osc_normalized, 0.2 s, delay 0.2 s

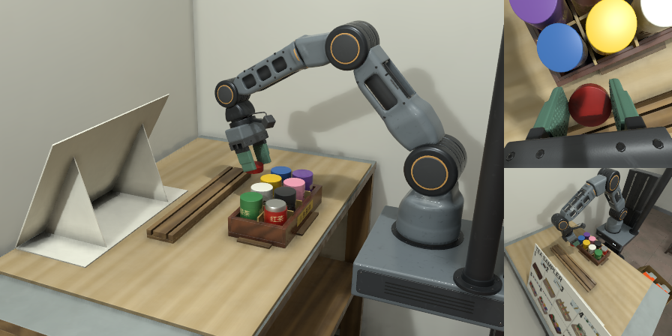R 498 -29 909, -38 10 -92, 25 97 0, 51. Base. Camera -54 1205 1444, 39 -84 -38, -91 -41 0

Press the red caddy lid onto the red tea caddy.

[-0.179, 0.248, 0.061, 0.004, 0.001, -0.225, 0.15, 0.000, 0.000, 0.000]
